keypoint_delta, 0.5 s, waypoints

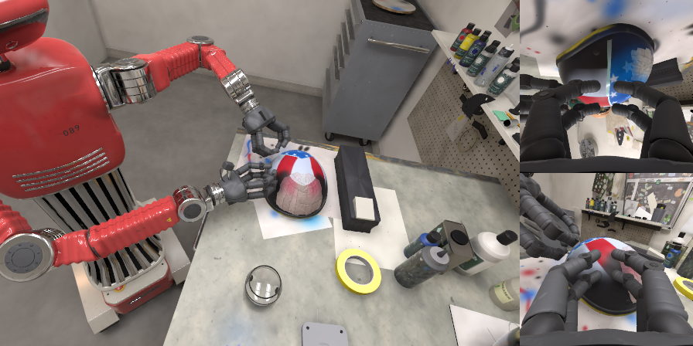R 93 563 477, 89 -2 46, 45 -23 -87, 14, tips 18 -15 147, 18 15 146, -18 15 147, -18 -15 147. L 122 562 573, 62 61 -50, 69 -12 71, 16, tips 18 16 131, 18 -16 131, -18 -16 131, -18 16 131. Camera 659, 8 76 65, 99 -11 0

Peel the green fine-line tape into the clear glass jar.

R501501500497503504502501497t500500500i500500500m500500500r500500500 L510507495t500500500i500500500m500500500r500500500
